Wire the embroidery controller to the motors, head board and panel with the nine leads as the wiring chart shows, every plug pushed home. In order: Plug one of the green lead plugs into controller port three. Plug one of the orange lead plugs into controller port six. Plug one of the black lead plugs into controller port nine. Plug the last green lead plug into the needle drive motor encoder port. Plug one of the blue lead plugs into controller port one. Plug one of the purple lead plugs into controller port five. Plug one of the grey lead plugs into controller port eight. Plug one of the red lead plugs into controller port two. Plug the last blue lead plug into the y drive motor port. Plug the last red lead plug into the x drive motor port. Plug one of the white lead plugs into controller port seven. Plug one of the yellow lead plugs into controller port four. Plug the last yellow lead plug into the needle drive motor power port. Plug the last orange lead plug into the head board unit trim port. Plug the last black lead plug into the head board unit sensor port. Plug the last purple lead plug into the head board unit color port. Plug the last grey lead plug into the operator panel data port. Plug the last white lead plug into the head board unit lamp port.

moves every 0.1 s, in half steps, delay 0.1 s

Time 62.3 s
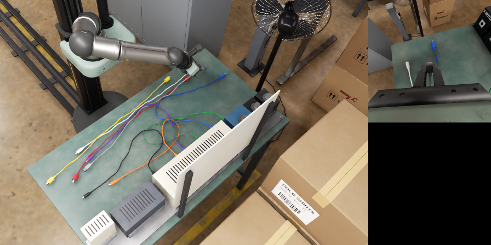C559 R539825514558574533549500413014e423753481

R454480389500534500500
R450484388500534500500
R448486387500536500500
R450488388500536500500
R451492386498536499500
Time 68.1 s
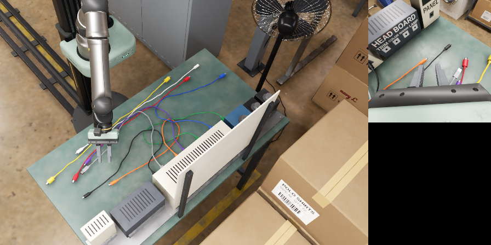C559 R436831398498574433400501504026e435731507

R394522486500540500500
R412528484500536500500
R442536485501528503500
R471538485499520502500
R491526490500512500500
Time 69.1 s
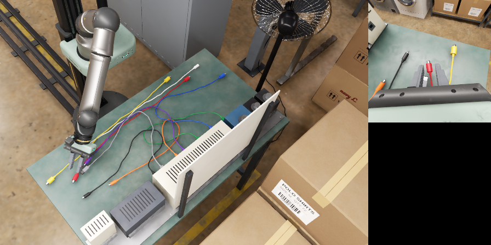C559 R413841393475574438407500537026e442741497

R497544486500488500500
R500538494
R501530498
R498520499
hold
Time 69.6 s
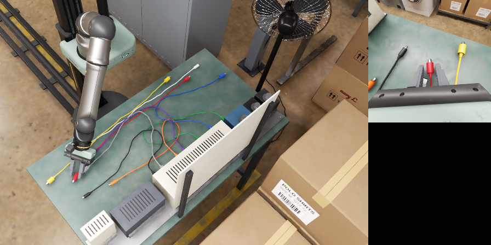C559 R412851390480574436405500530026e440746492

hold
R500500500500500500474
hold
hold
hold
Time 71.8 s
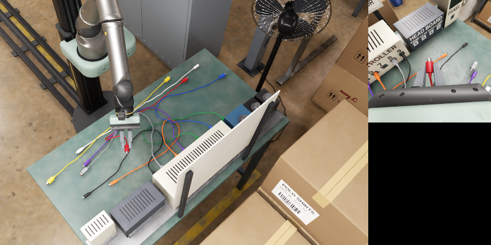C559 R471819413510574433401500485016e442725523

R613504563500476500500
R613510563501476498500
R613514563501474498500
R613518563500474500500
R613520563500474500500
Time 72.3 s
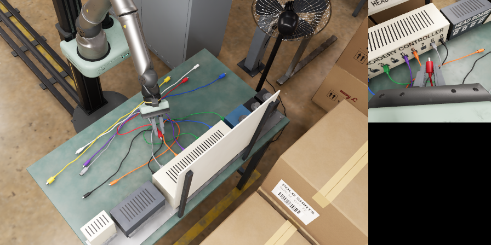C559 R502822430526574438408500462016e450725530

R613522563500474500500
R611524562500474500500
R613532559500472500500
R605542550501474498500
R581556524501476498500
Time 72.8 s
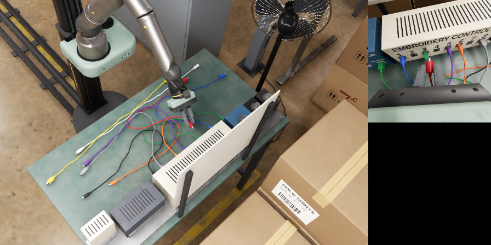C559 R533831446540574446420500440016e461732531

R554566499500480500500
R532556482500488500500
R523536479501494498500
R511516487
hold
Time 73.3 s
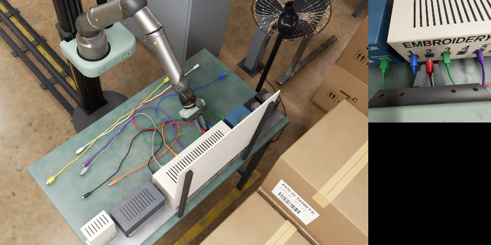C559 R543843444546574451427500432016e467740521

R500500500
hold
hold
R501500496
R505500493
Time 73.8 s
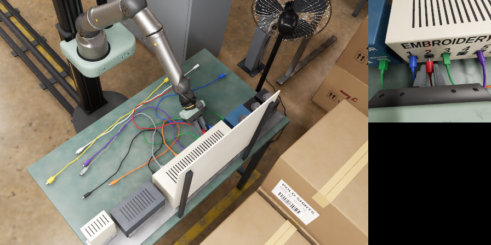C559 R543843443546574451427500432016e467741520

R508500490
R511498487
R514498484
R518498479498500499500
R518498481
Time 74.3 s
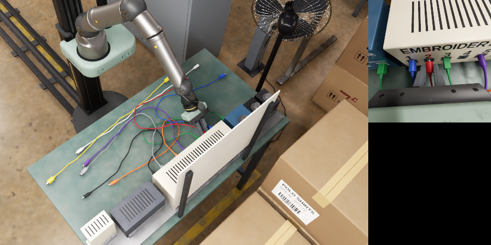C559 R545843441545575452427500432017e467743517

hold
hold
hold
R514500484491500490500
R516500485488498487500
R511500487490500492500
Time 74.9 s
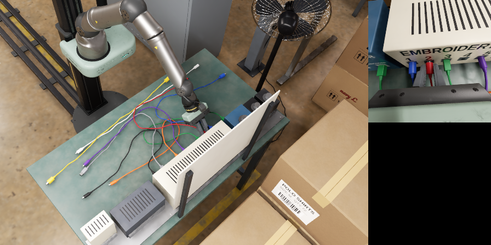C559 R546843440547572450427500432017e469743519

R510500489
hold
hold
R507500494
R501500498497498497510
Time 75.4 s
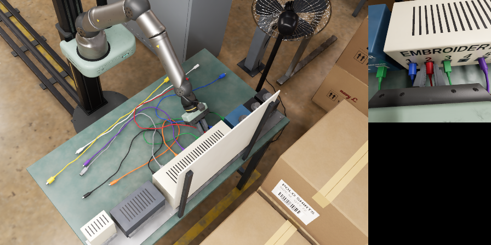C559 R546843440548571448427500432016e470743521

hold
R500502500
hold
R499496504
R492480510
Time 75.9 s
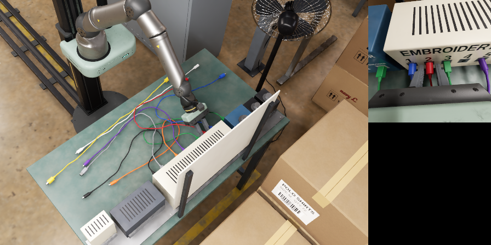C559 R546843440549569448427500431026e470743522

R484462520500498500500
R486456533502486501500
R494464551502470501500
R508472576501458503500
R525478605501450503500
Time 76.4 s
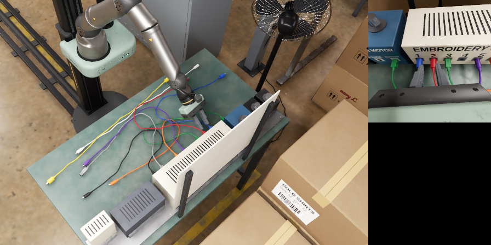C559 R543835448555570454435500424026e459735521

R535486619501448503500
R537490625501448503500
R539494625501446503500
R539498625504446501500e457540414
R539500625504448501500e472556413
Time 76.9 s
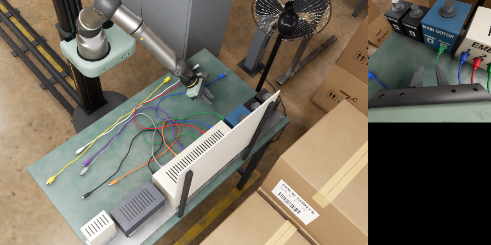C559 R553831483568572488483499401026e441736503

R539502625501448503500e491566420
R537508625499446502500e510578427
R537514620502448501500e525584437
R533520606502452501500e538588448
R529528588499458502500e544586461
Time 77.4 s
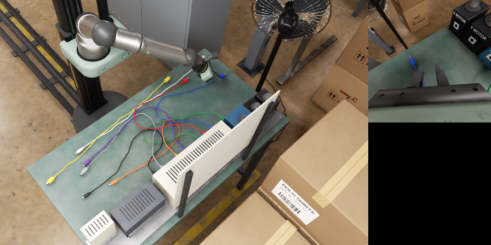C559 R563833517564574522532500405026e446756486

R524536556499466502500e541582470
R518540532500476500500
R508528512500486500500
R502508505
R500500500
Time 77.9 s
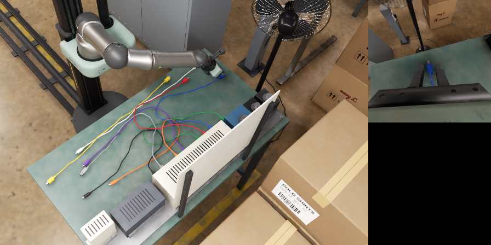C559 R568841528556574536554500416026e453770481

hold
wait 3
R501498498
hold
hold
hold
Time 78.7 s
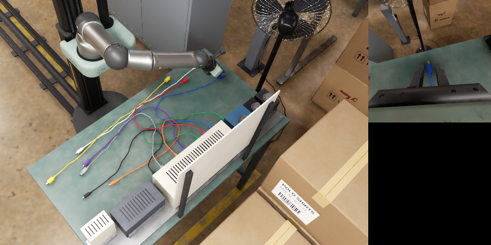C559 R568841528557574536554500416026e453770481

R501510503500494500500
R504520506502486501500
R506526507502484501500
R507524505500486500500
R504528506498490499500
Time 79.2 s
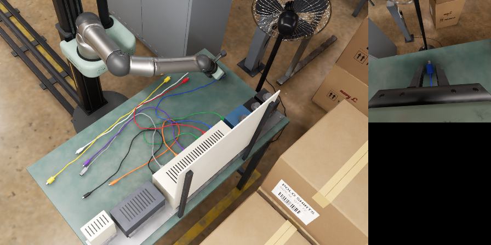C559 R569846529552574542562500422026e455779479

R503534503
R502530501
R500520500
hold
hold
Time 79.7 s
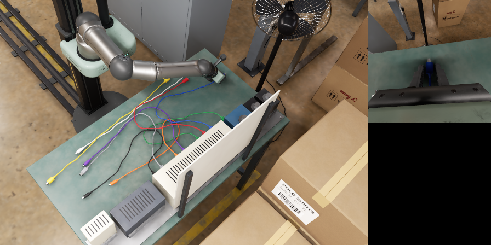C559 R570852529552574542564500423026e457783479

R500500500500500500474
hold
hold
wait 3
R500484500
R501466498500502500500
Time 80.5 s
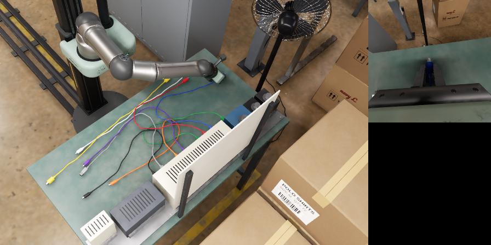C559 R570852529551575542564500423016e456782479

R501442492500512500500e485460505
R504426482500524500500e480436514
R509434469500536500500e484410532
R516452457500548500500
R519468449500552500500
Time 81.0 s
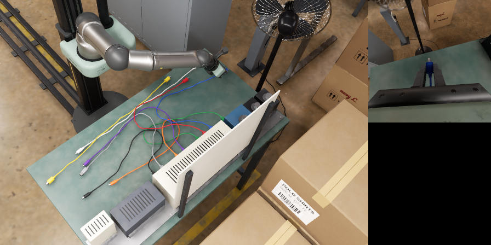C559 R571837525558575533549500413016e453768483

R519478447500554500500
R520488446500554500500
R519492447498554499500
R518494447498554499500
R518494447498556499500
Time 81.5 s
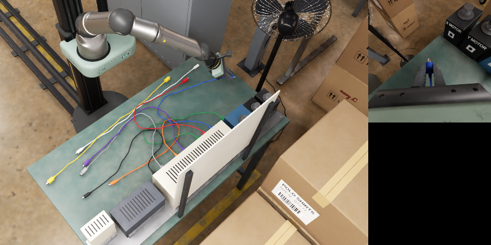C559 R577832509567574497495500400016e461741513

R518498447500556500500
R519502449498554499500e550500583
R517512449497554501500e552518566
R518520451497554501500e555532552
R522536457498546499500e557546536
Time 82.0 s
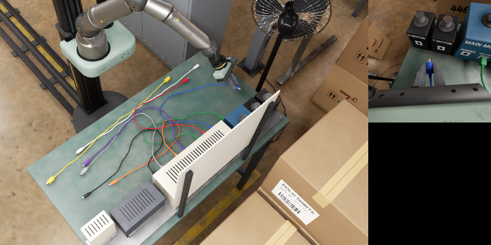C559 R581832495557574464446500416016e474742533

R523550460498536499500e557556519
R523548466499524502500e547554505
R522534474499512502500e532544495
R514520486e517526494
R504508495500502500500
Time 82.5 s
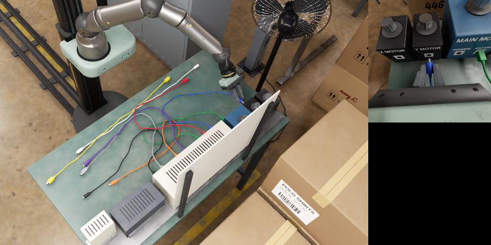C559 R587842486546574451427500431016e484753535

hold
hold
R503500497
R507500494
R508500490
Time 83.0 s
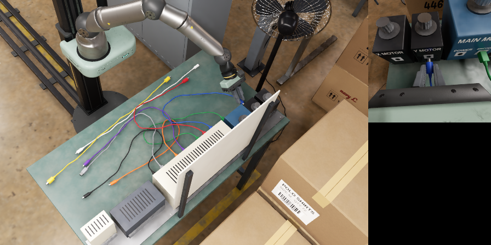C559 R588842485546574451427500432016e485754534

R511500487
R514500484
R518502481
R514500484
hold
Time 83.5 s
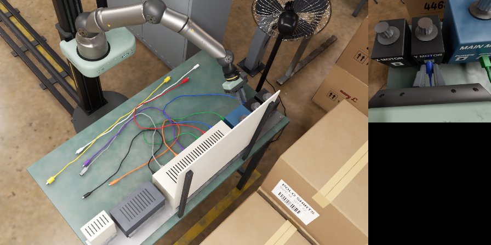C559 R591842483545574451427500432016e486758531

R508500490
hold
R507500492
R504500495
R501500498497500497510
